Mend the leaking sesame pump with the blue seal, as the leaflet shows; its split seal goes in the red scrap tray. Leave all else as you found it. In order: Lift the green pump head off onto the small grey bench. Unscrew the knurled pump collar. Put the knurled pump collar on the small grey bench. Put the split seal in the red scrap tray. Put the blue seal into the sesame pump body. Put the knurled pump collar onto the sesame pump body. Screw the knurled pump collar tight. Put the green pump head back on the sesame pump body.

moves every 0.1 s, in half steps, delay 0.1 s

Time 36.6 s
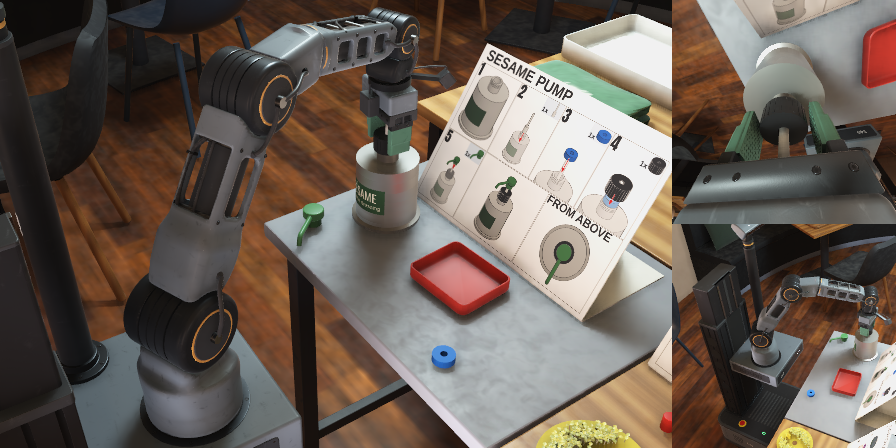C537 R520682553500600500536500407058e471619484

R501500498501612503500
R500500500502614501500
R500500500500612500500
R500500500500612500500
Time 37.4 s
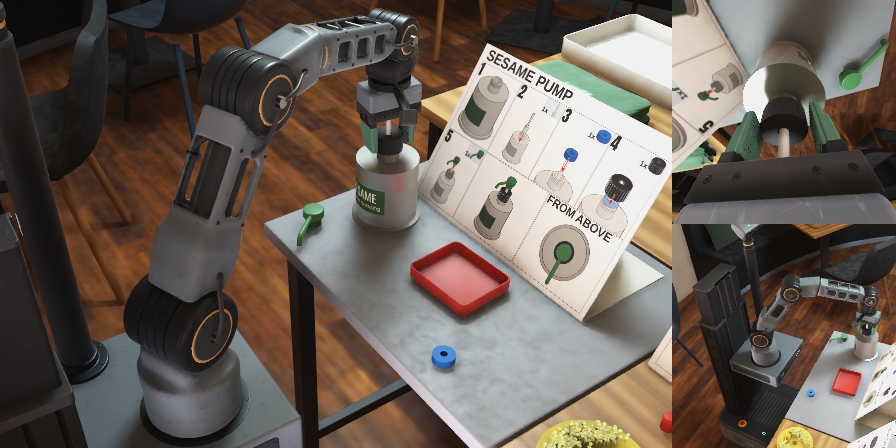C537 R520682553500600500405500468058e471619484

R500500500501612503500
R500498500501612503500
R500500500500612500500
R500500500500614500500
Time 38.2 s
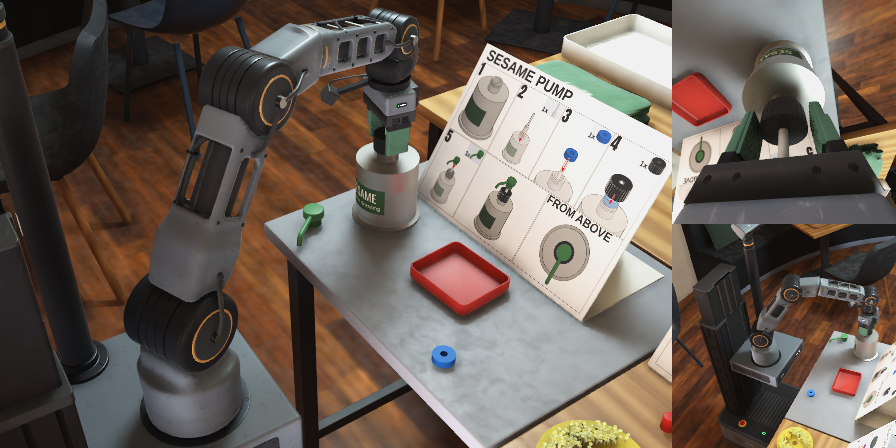C537 R520682553500600500473500596058e471619484

R501500498502610501500
R500500500502594501500
R500500500499574502500
R500500500499542502500
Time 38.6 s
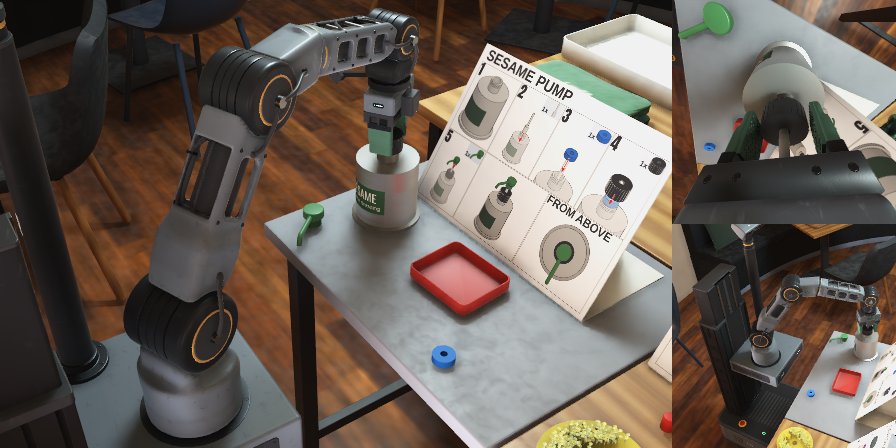C537 R520682553500600500547500588058e471619484

hold
hold
R500500500501500498460
R500500500501500498460
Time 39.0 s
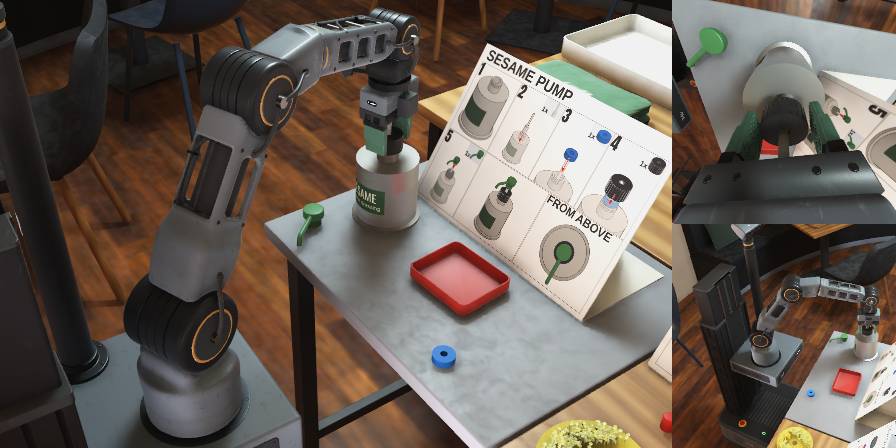C537 R520682553500600500562500578058e471619485

R500498500500500500460
hold
hold
R500500500500500500460
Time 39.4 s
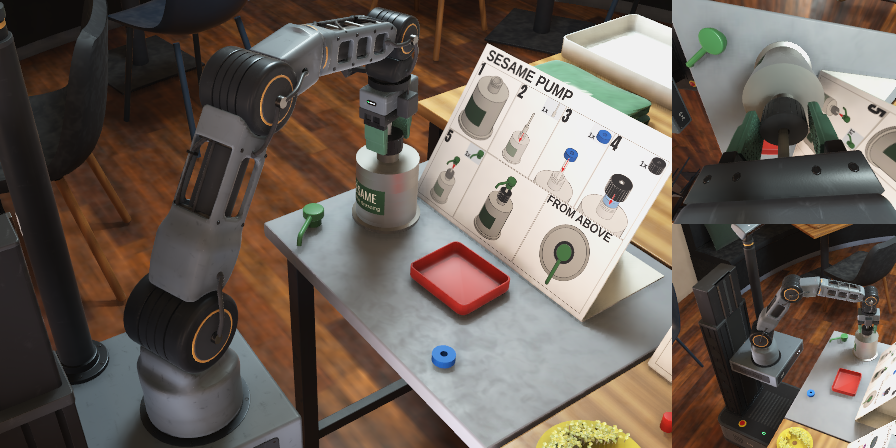C537 R520682553500600500563500578051e471619484

R500500500500500500490
R500500500500500500490
R500500500500500500490
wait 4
R500500500500472500500
R500500500500442500500
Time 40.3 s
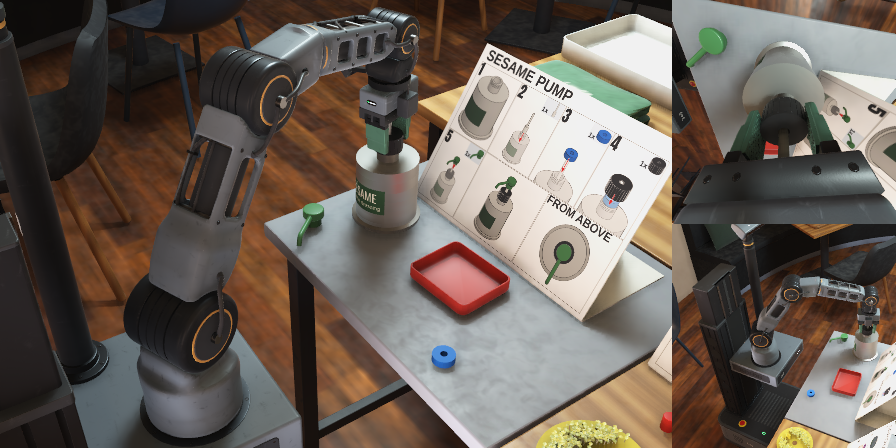C537 R520682553500600500561500579049e471619484

R500500500500416500500
R500498500498398499500
R500498500498390499500
R500498500498388499500
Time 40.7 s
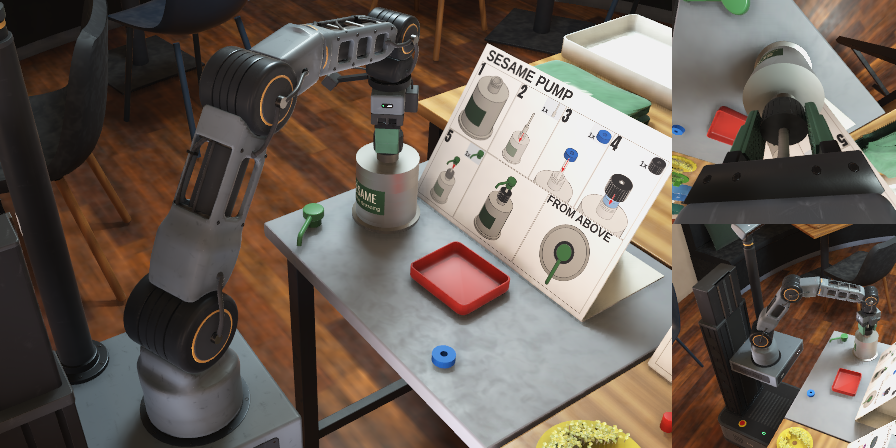C537 R520682553500600500502500600049e471619484

R500498500498388499500
R500498500498388499500
R500498500499386497500
R500498500499386497500
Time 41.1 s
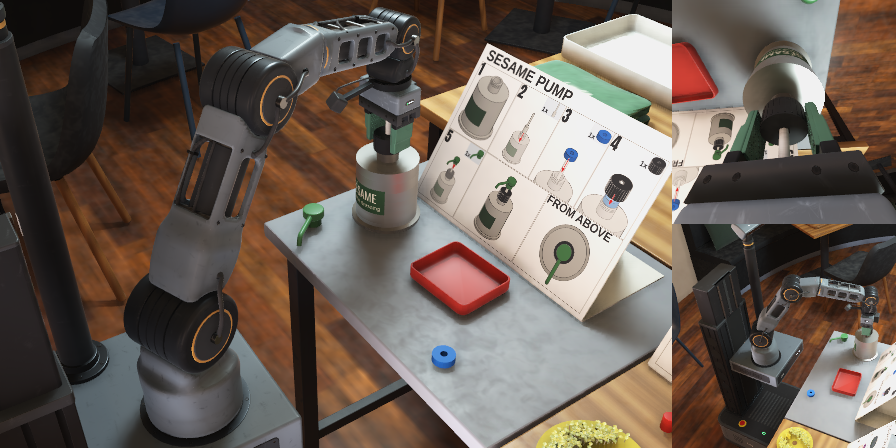C537 R520682553499600501429499571049e471619484

R500496500497388496500
R500496500497388496500
R500498500499388497500
R499498502500388496500
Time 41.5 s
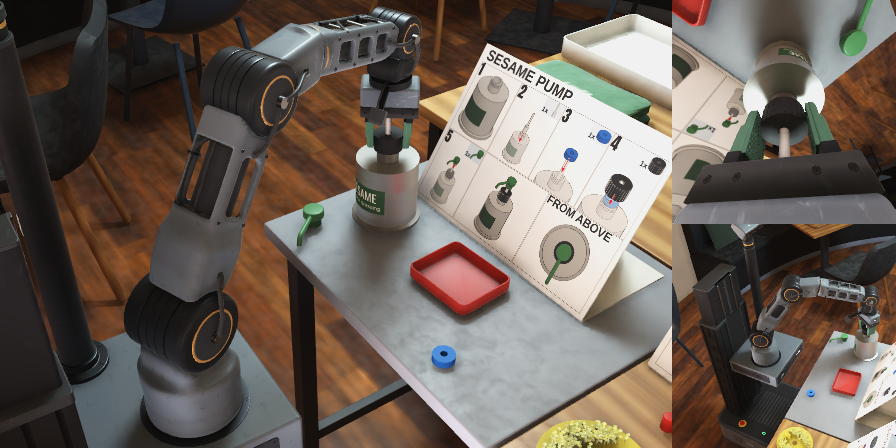C537 R520682553499600500400499497049e471619484

R499498502500388496500
R499498502500386496500
R499498502501386498500
R499498502501388498500
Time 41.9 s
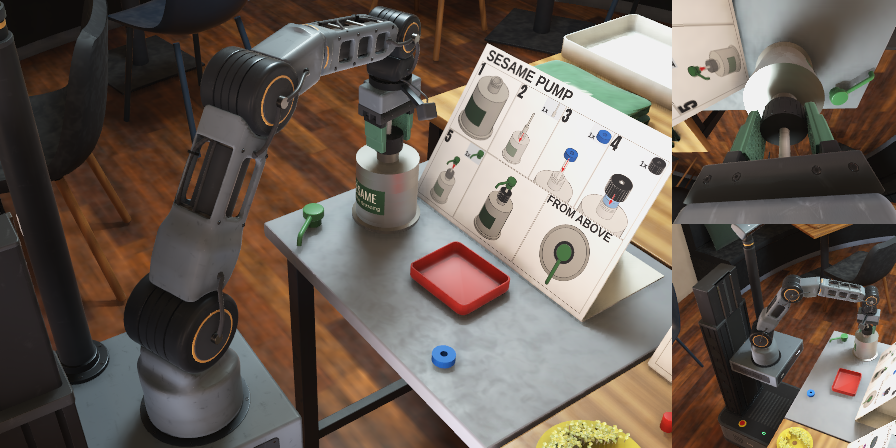C537 R520681553499600499434499425049e472620485

R499498502501388498500
R499498502501388498500
R499498502501386498500
R497498501500390500500
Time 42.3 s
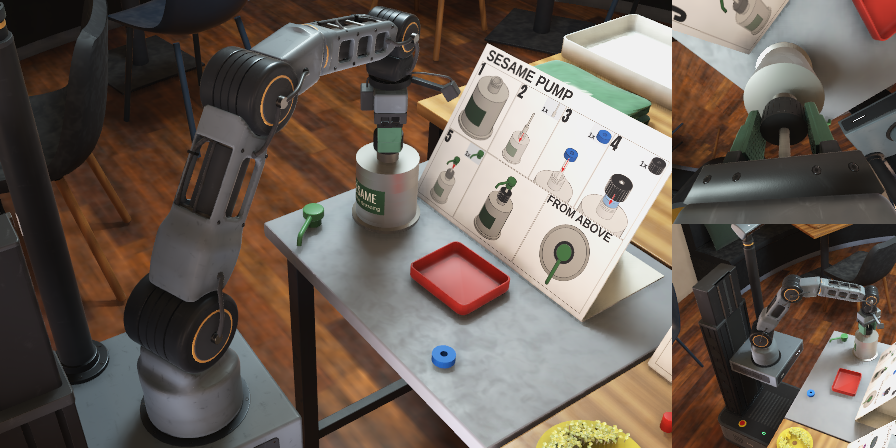C537 R520681553500600499508499400049e471620485

R498498499500406500500
R498498499500426500510
R498498499500458500509
R498498499500484500500
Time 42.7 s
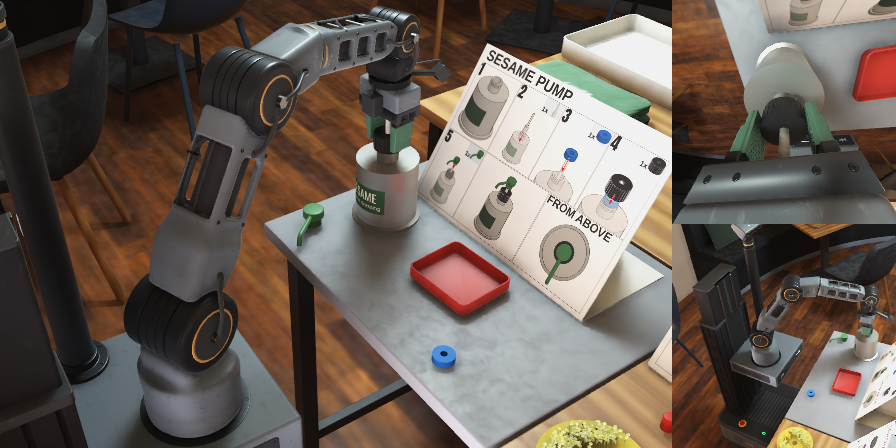C537 R520681553500600500565500424049e471619484

hold
R503500499500506500500
R503500499500528500500
R500500500500556500500
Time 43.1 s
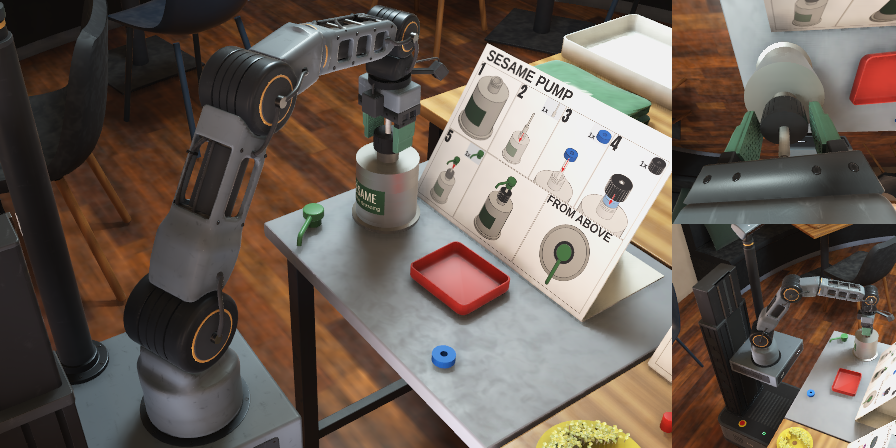C537 R520681553500600500564500424058e471619484

R500502500502584501500
R500502500502602501500
R500500500502610501500
R500500500500612500500
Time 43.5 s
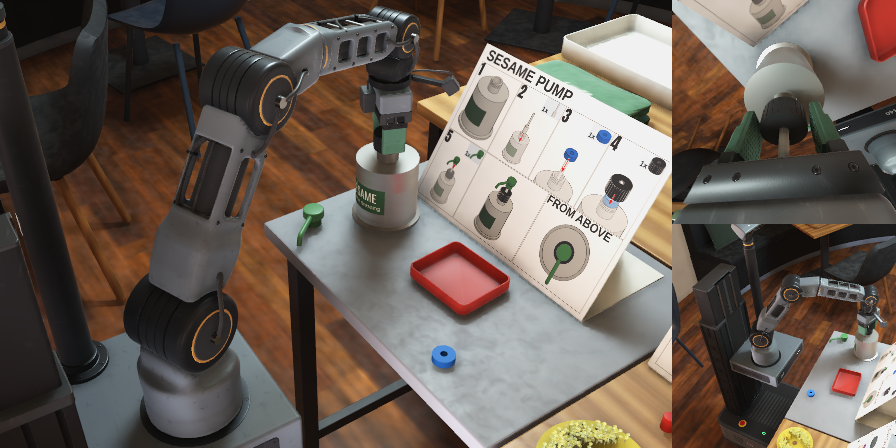C537 R520681553500600500508500400058e471619484

R500500500499612502500
R500502500501612503500
R500502500502612501500
R500500500500612500500
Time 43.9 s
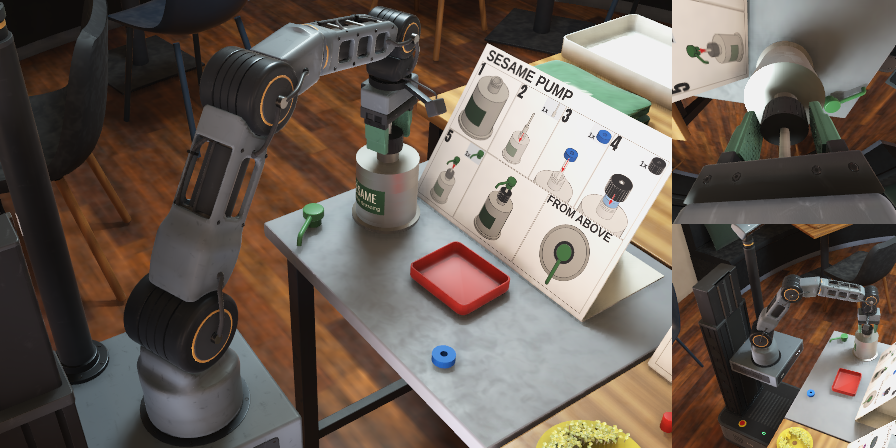C537 R520681553500600500433500426058e471619484

R497500501500612500500
R500500500502612501500
R500500500502612501500
R500500500502612501500
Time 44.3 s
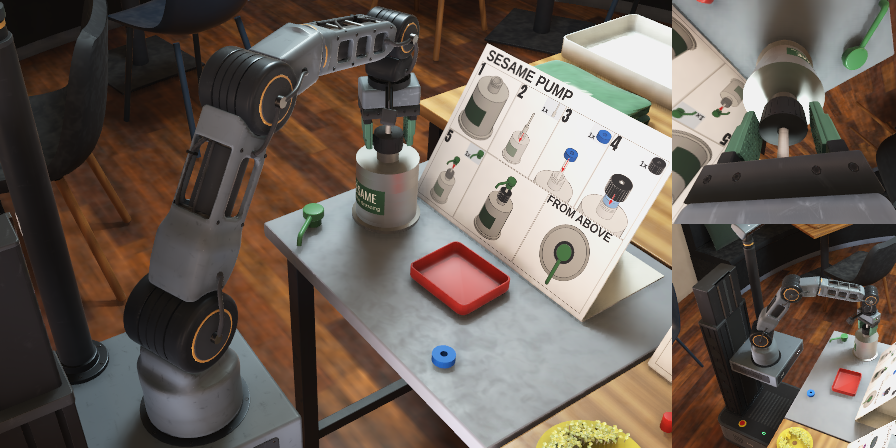C537 R520681553500600500400500497058e471619484

R500500500502612501500
R500498500502612501500
R500498500501612503500
R500500500499612502500
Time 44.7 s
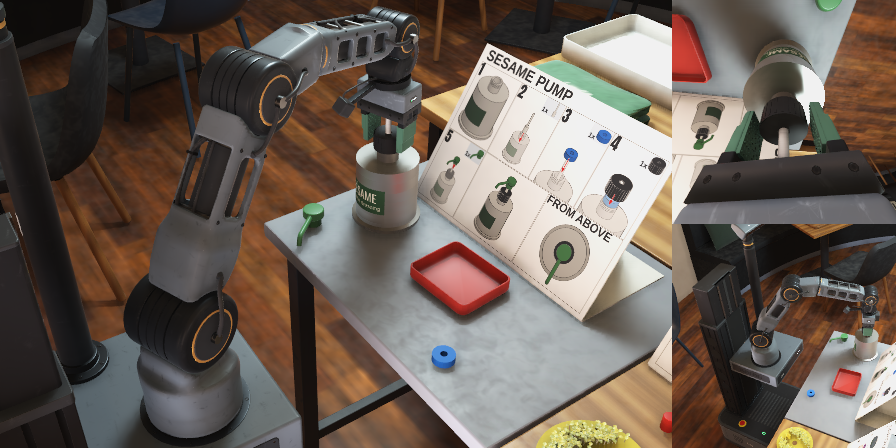C537 R520681553500600500429500571058e471619484

R501500498500612500500
R500500500502612501500
R500500500502612501500
R500500500502610501500
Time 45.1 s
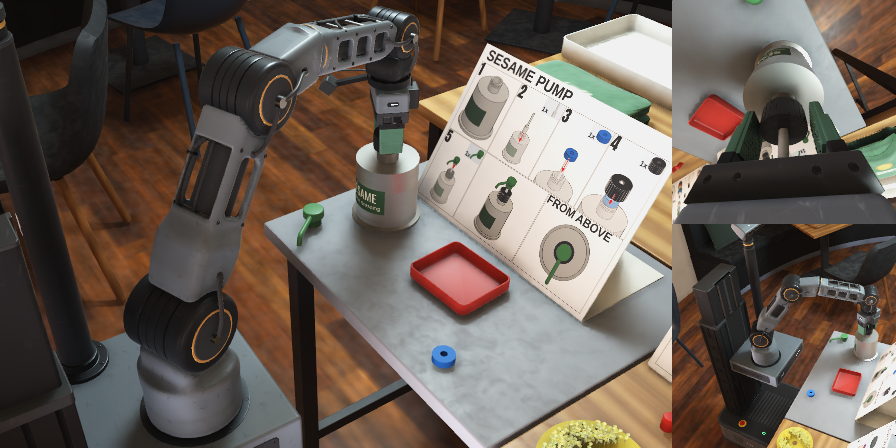C537 R520681553500600500502500600058e471619484

R500500500500594500500
R500500500500574500500
R500500500500542500500
hold
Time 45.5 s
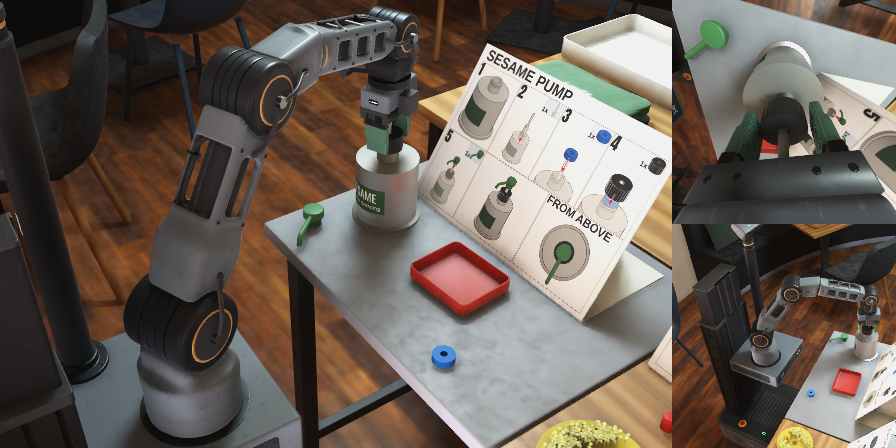C537 R520681553500600500560500580058e471619485

R500500500500502500500
R500500500500500500460
R500500500500500500460
R500500500500500500460
R500500500500500500460
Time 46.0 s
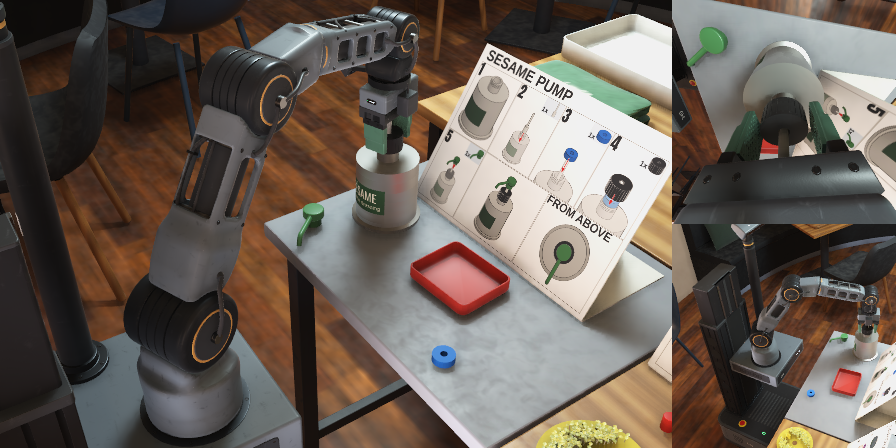C537 R520681553500600500562500578057e471619484

R500500500500500500460
R500500500500500500490
R500500500500500500490
R500500500500500500490
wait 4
R500500500500472500500
R500500500500442500500
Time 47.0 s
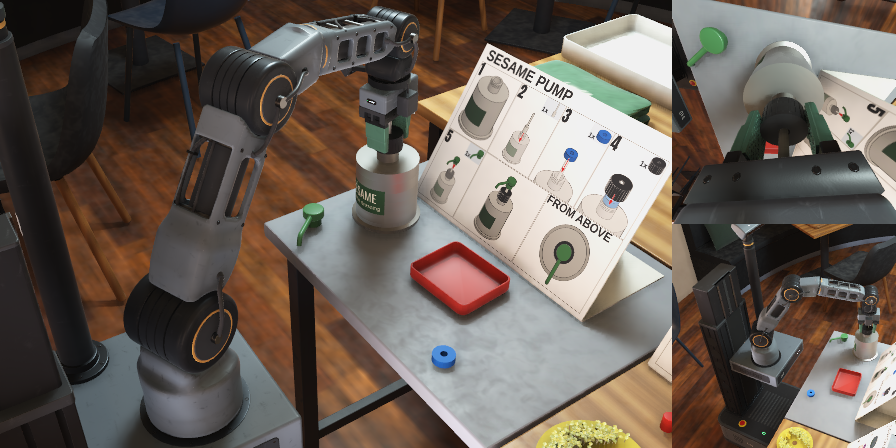C537 R520681553500600500562500578049e471619485

R500498500500416500500
R500498500500398500500
R500498500498390499500
R500498500498388499500
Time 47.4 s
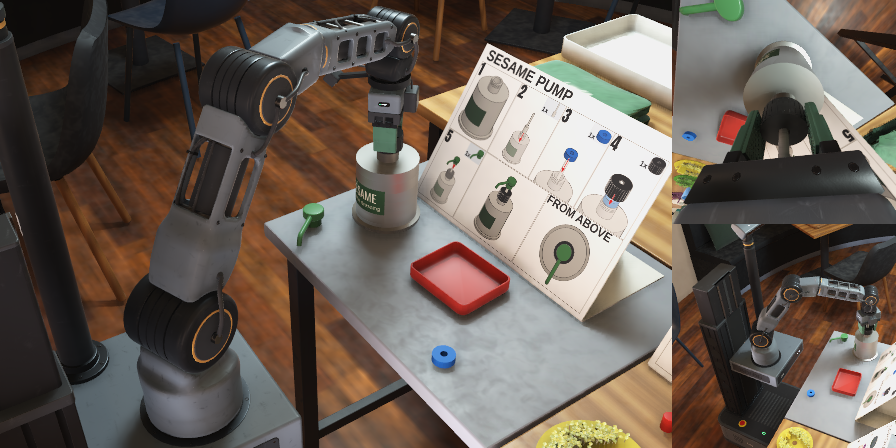C537 R520681553500600500512500599049e471619484

R500498500498388499500
R502498501499386497500
R502496501499386497500
R502496501499388497500
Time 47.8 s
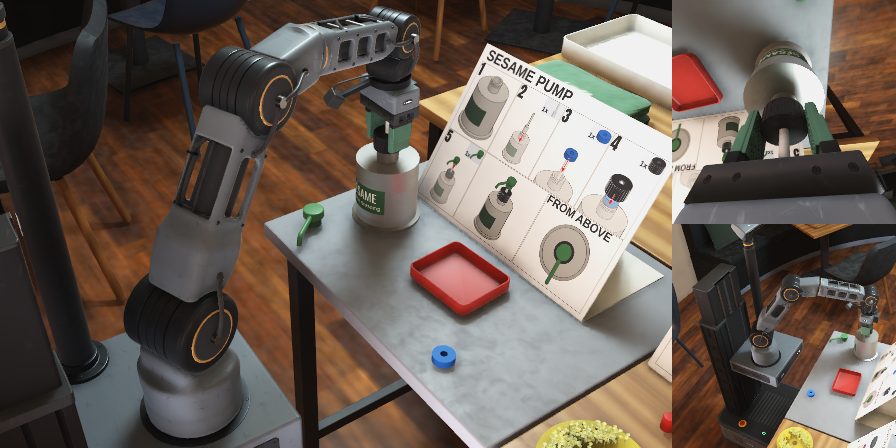C537 R520681553499600500436499577049e471619484

R502496501499388497500
R499496502499388497500
R499496502500388496500
R499496502500386496500
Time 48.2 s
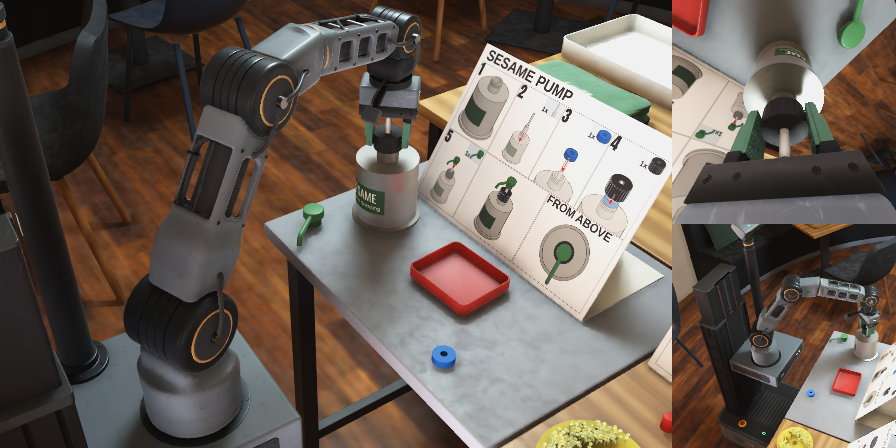C537 R520681553498600500400498507049e471619484

R499496502500386496500
R499496502500386496500
R499496502500388496500
R499496502502388496500
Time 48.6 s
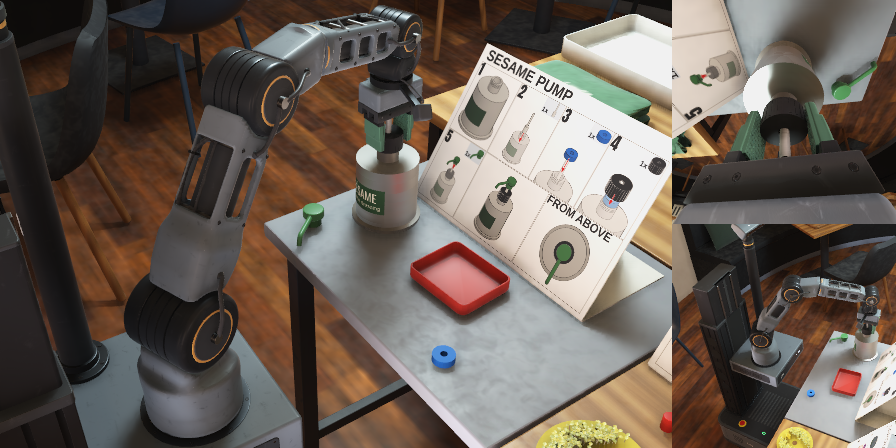C537 R520681553498600499427498432049e472620485

R499496502502388496500
R499496502502388496500
R497496501501388498500
R497496501503390499500
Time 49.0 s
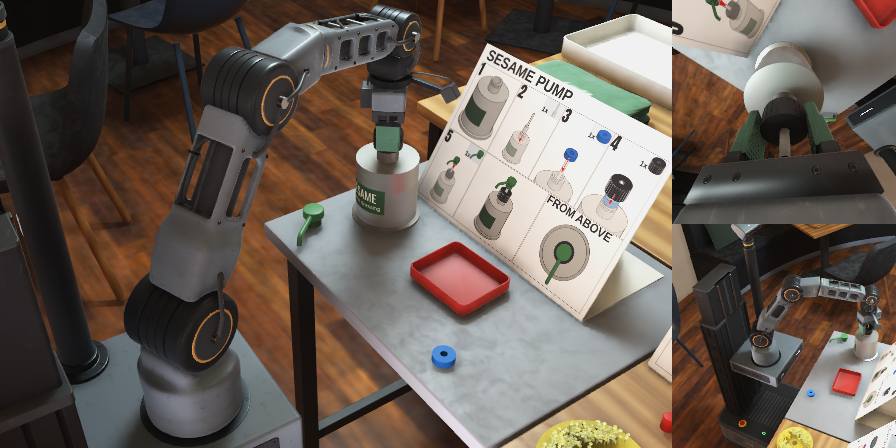C537 R520681553499600499498499400049e472620485

R497496501503404499500
R497496501501426498510
R498496499503458499509
hold
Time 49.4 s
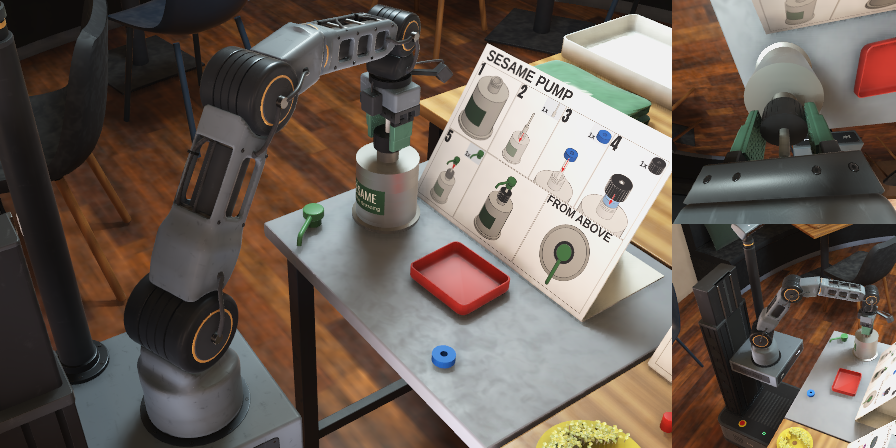C537 R520681553500600499562499421049e471619485

R498498499500498500500
hold
hold
R501500498502506501500
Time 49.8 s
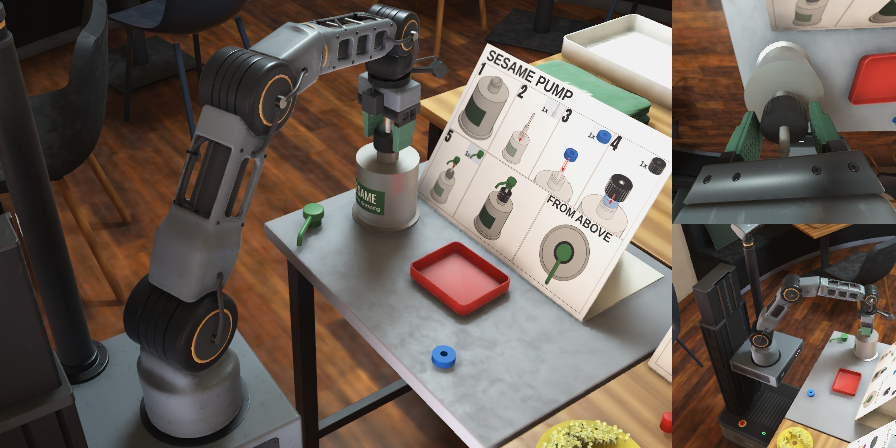C537 R520681553500600500567500426058e471619484

R501500498502528501500
R500500500500554500500
R500500500500582500500
R500500500500602500500
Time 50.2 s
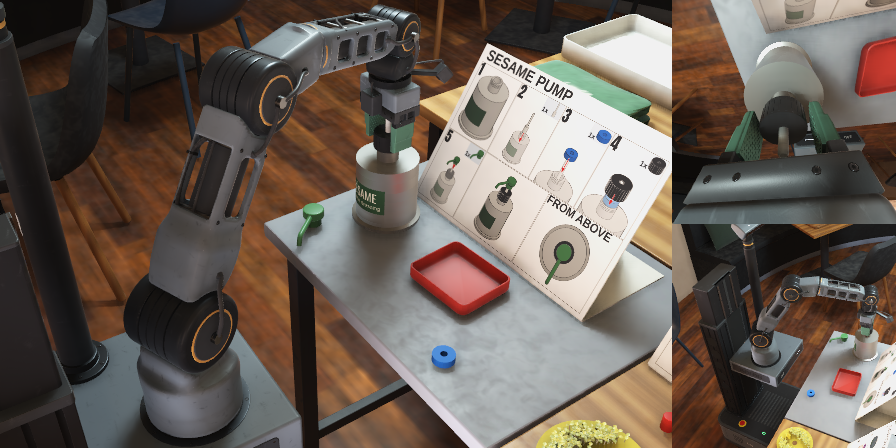C537 R520681553500600500551500414058e471619484

R500500500502610501500
R500500500502612501500
R500500500502612501500
R500500500500612500500
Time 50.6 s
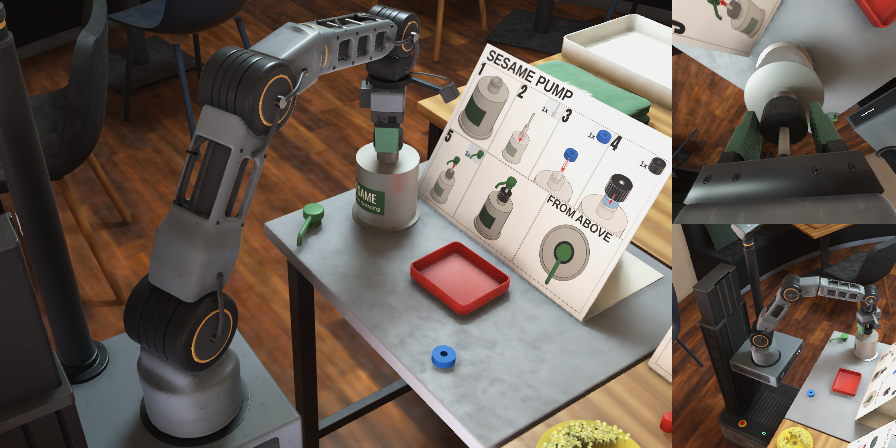C537 R520681553500600500478500403058e471619484

R499502502500612500500
R499502502502612501500
R500500500502612501500
R501498498501612503500
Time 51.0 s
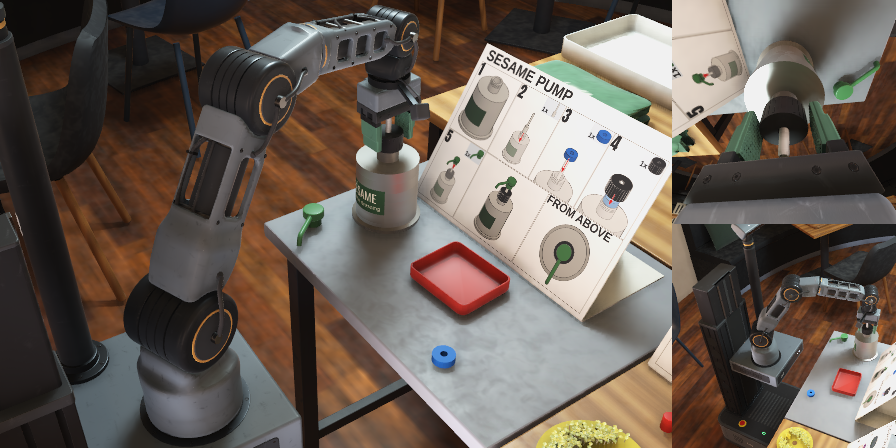C537 R520681553500600500414500449058e471619484

R500500500501612503500
R500500500502612501500
R500500500500612500500
R500500500500612500500
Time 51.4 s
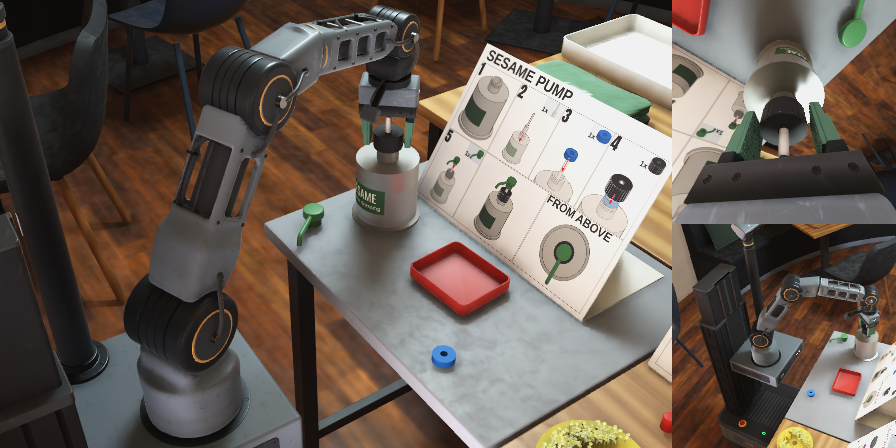C537 R520681553500600500404500527058e471619484

R500500500502612501500
R500500500502612501500
R500500500502612501500
R500500500502612501500
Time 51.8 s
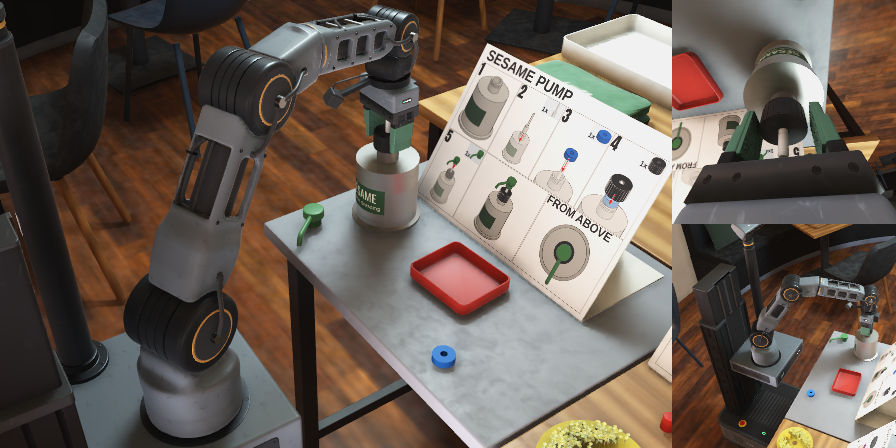C537 R520681553500600500453500588058e471619484

R500500500502612501500
R500500500501608503500
R500500500501594503500
R500500500500574500500
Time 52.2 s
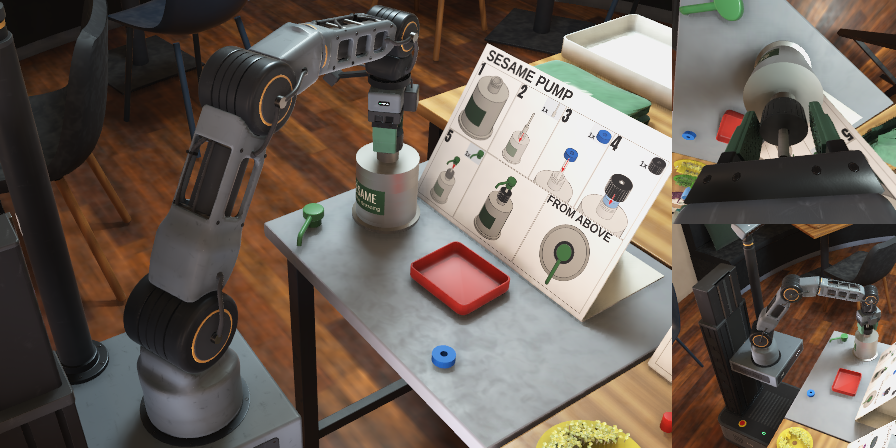C537 R520681553500600500531500595058e471619484

R500500500500542500500
R500500500500516500500
hold
R500500500500500500460
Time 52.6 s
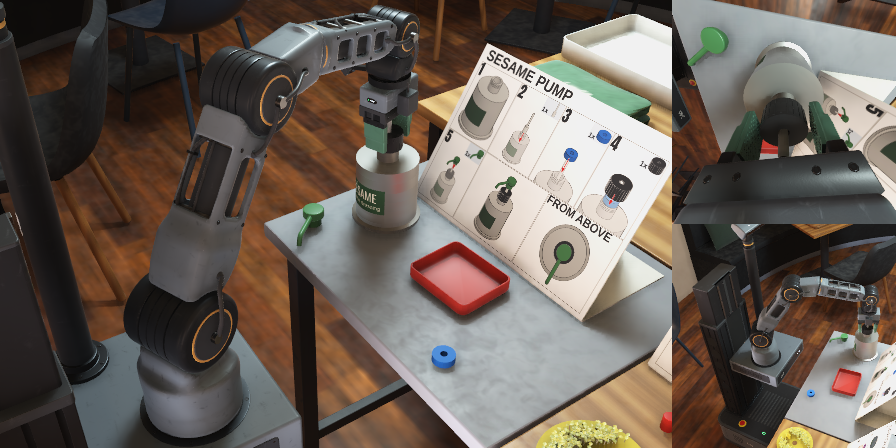C537 R520681553500600500562500578058e471619484

R500500500500498500460
R500500500500498500460
hold
R500500500500500500460
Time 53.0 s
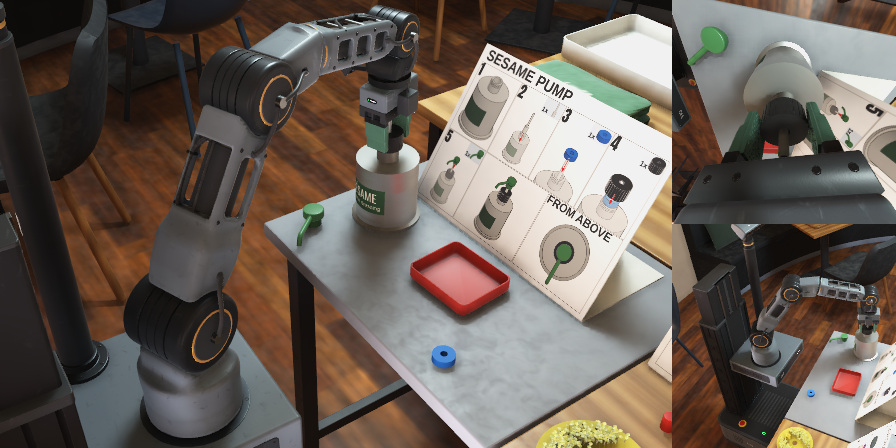C537 R520681553500600500561500579050e471619484

R500500500500500500490
R500500500500500500490
R500500500500500500490
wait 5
R500500500500474500500
R500498500500444500500
R500498500500416500500
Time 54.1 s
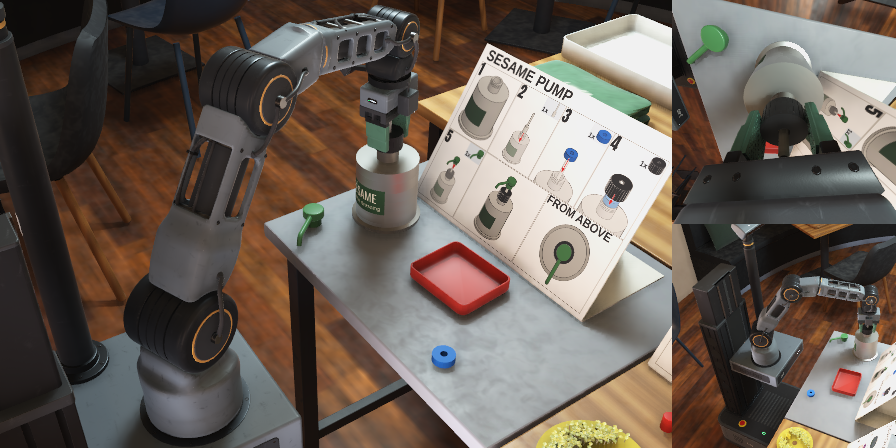C537 R520681553500600500556500583049e471619484

R500498500498398499500
R500498500499390497500
R500498500499388497500
R500496500498388499500
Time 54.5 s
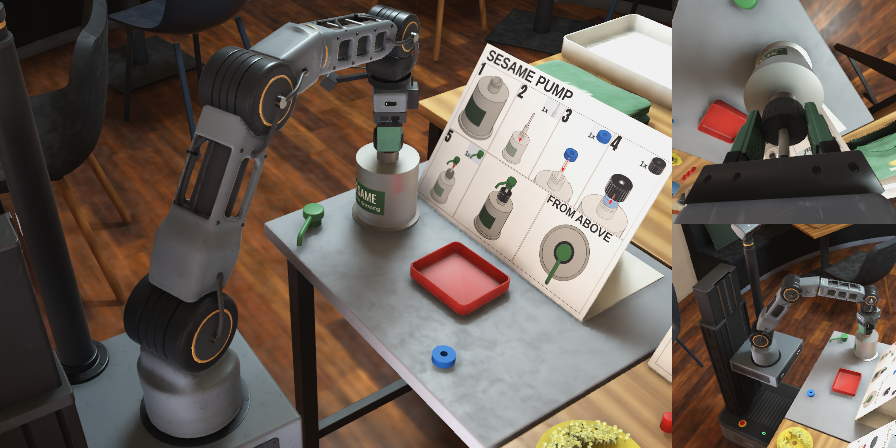C537 R520681553500600500491500600049e471619484

R500496500498388499500
R500496500499388497500
R500496500499388497500
R500496500499388497500
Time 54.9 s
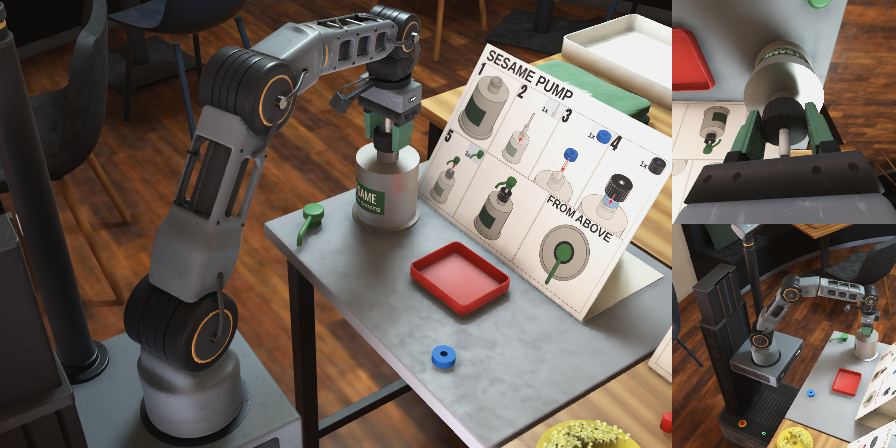C537 R520681553499600501422499563049e471619484

R499496502499388497500
R499496502497388496500
R499496502500388496500
R499496502500388496500
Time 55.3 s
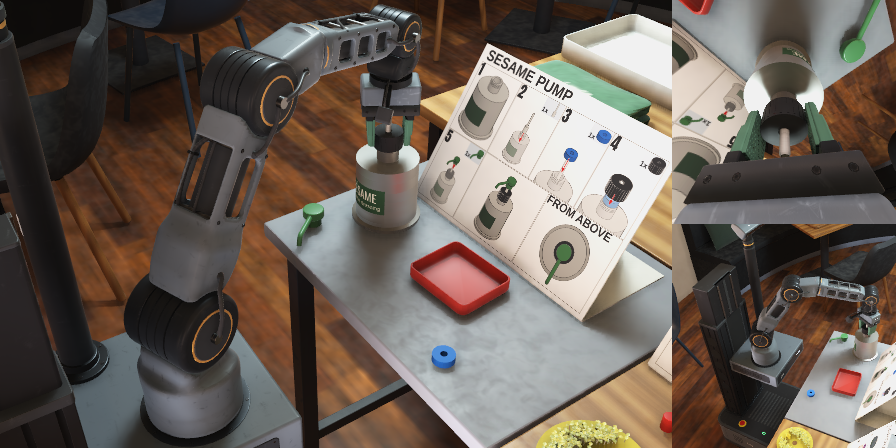C537 R520681553499600500401499487049e471619484

R499496502500388496500
R499496502500386496500
R499496502501386498500
R499496502501388498500
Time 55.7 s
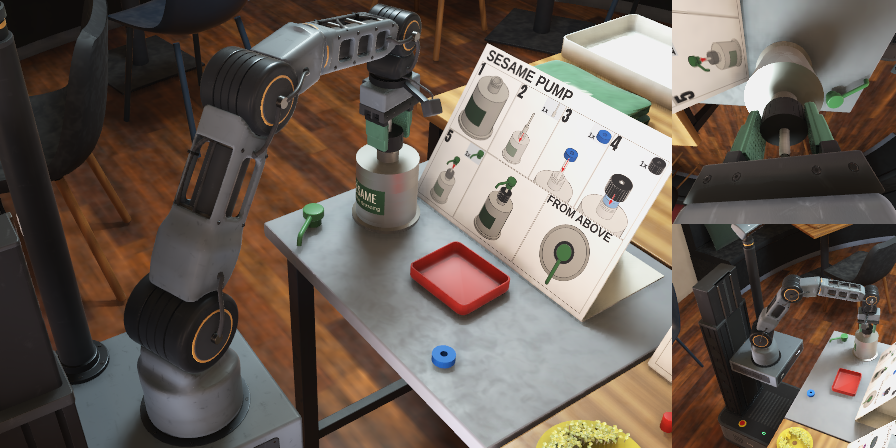C537 R520680553499600499441499419049e471619485

R499496502501388498500
R497496501501388498500
R497496501501390498500
R498496499501406498500
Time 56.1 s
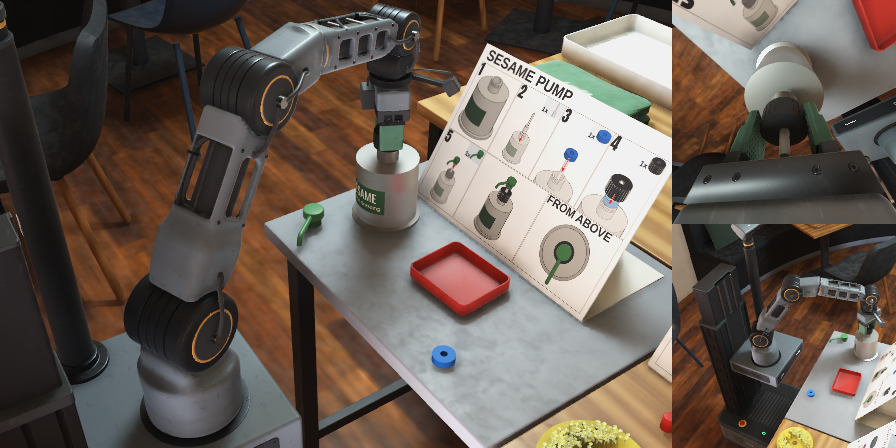C537 R520680553500600500518500402049e471619484

R500500500500426500500
R501500498500458500500
hold
hold
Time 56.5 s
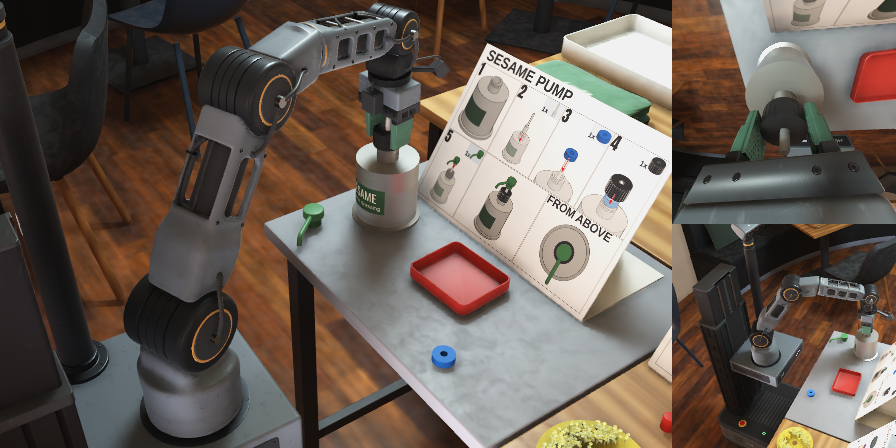C537 R520680553500600500566500425049e471619484

R500500500
R500498500
R500490500
R500478500
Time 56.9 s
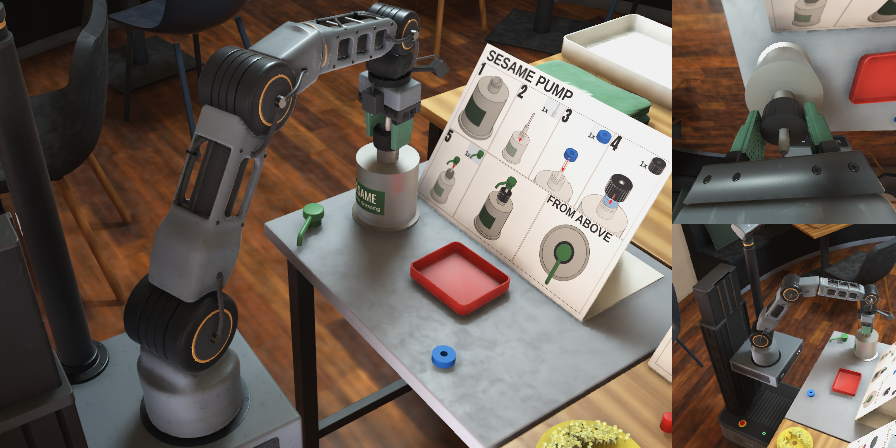C537 R520680553500600500566500425049e471619484

R500462500
R500450500
R499444497
R499448497
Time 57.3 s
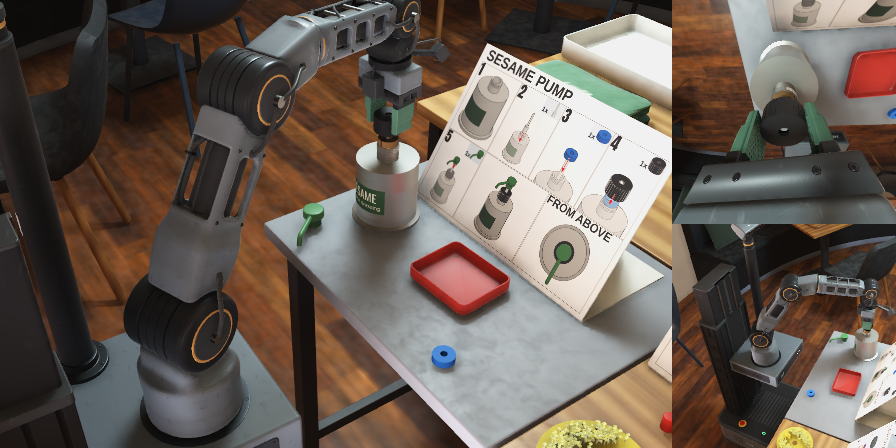C537 R520671553500600501566500425049e471619484

R500458500
R499470502
R499484502
hold
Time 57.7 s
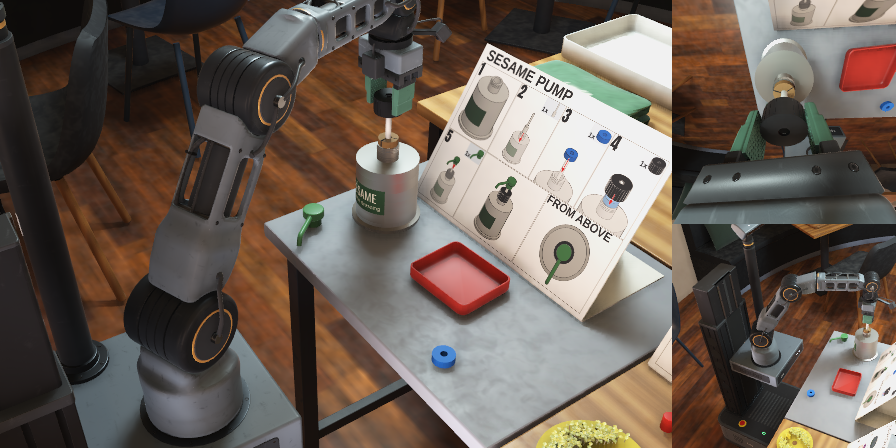C537 R520663553500600501566500425049e471619484

hold
hold
R499500488
R497500474500502500500
R493500452500506500500
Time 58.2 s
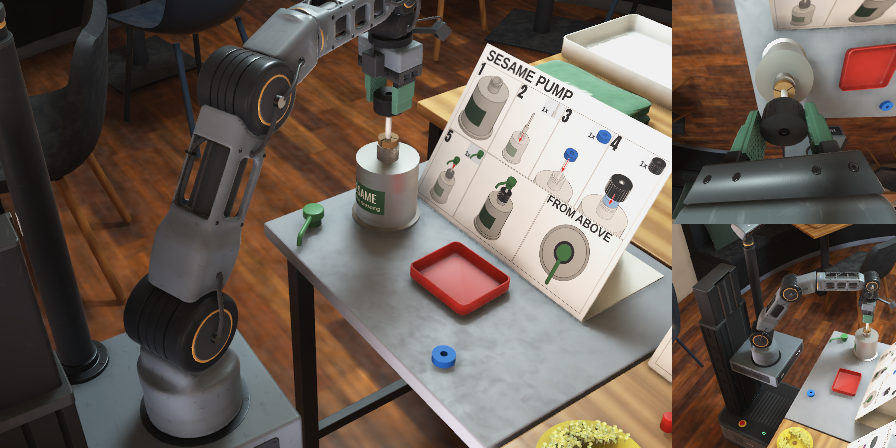C537 R520663552500600500566500425049e470618483

R490500432500508500500
R487506410500510500500
R484516400498514499500
R484532400497516501500
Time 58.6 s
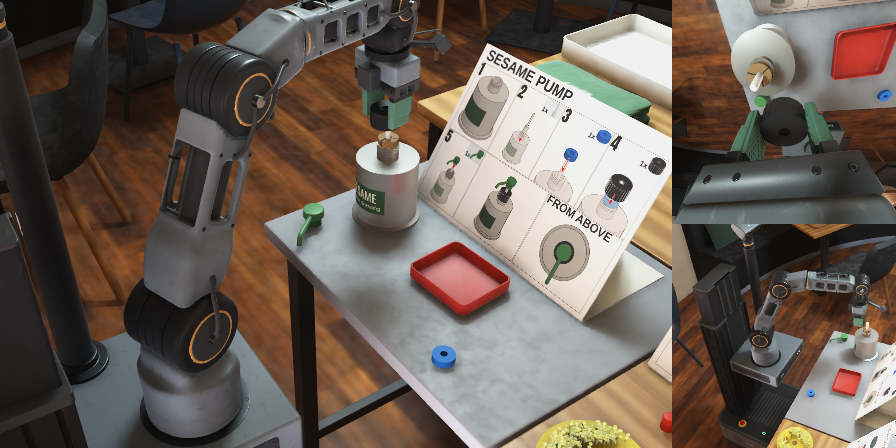C537 R518664539500600501562501422049e465612472

R485548405499514502500
R489568420499514502500
R490582436498512499500
R495596457498508499500
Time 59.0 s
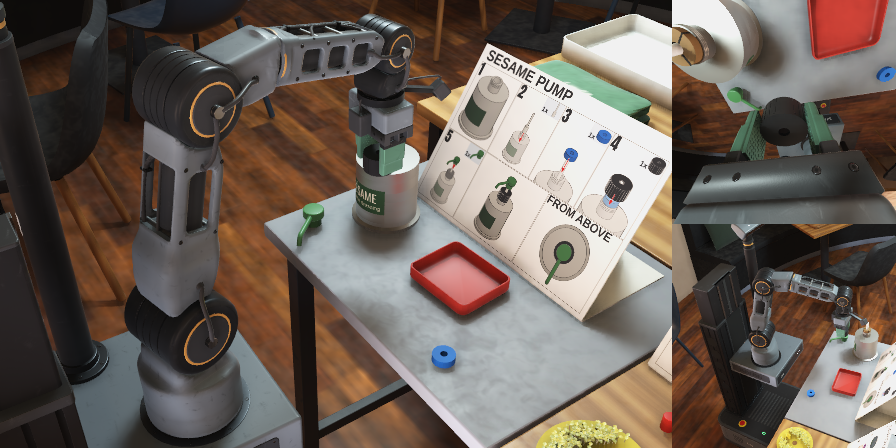C537 R515673519500600501553501415049e456608460

R497602471500506500500
R498606486500504500500
R500606496
R501596498
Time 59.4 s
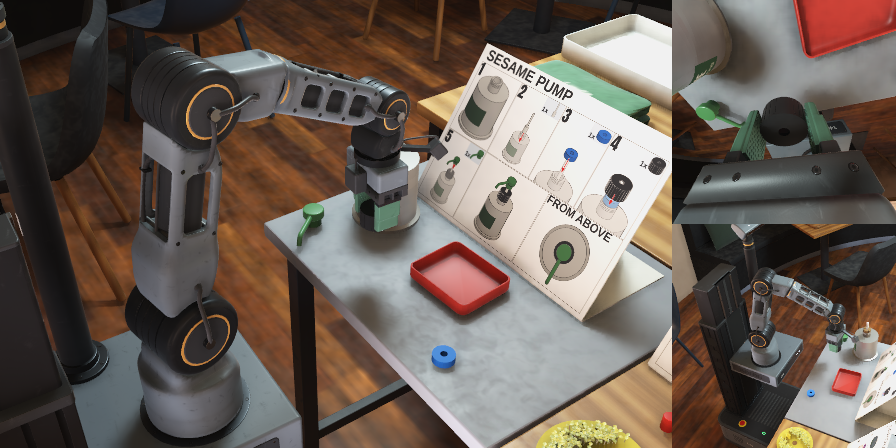C537 R513694512500600500549500413049e457609460

R500582500
R500560500
R502542501
R503528499
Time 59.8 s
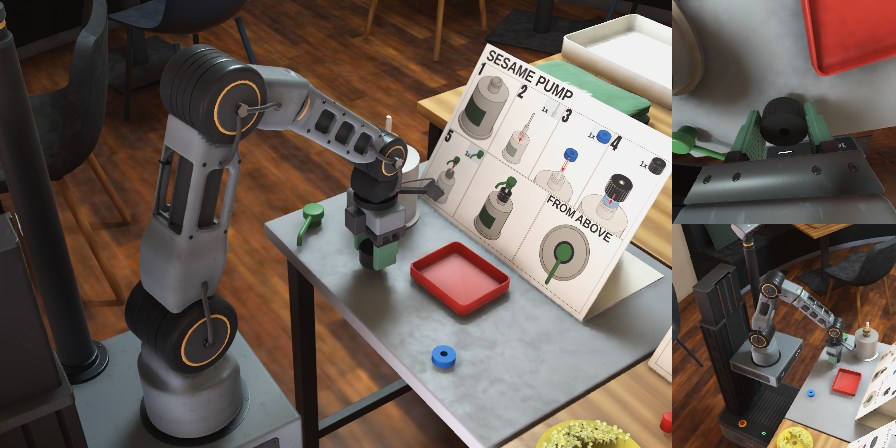C537 R513712512500600500549500413049e464611466

R500520500
R500512500
hold
R500502500
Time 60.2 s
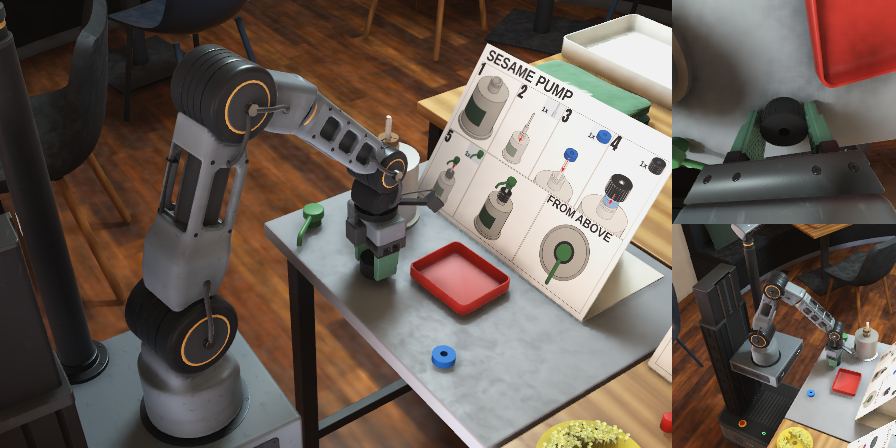C537 R514716512500600500549500413049e466612468

hold
R500502500500500500519
hold
hold
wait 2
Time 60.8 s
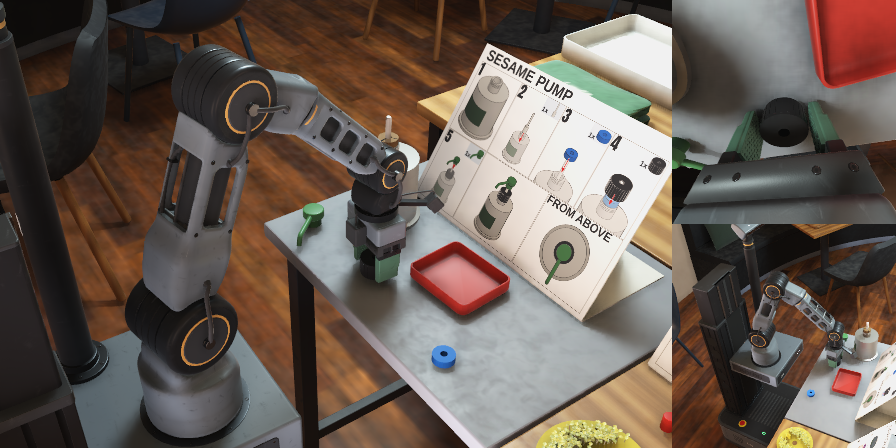C537 R514717512500600500549500413061e466612468

hold
hold
hold
R500488500
R500472500500500500484
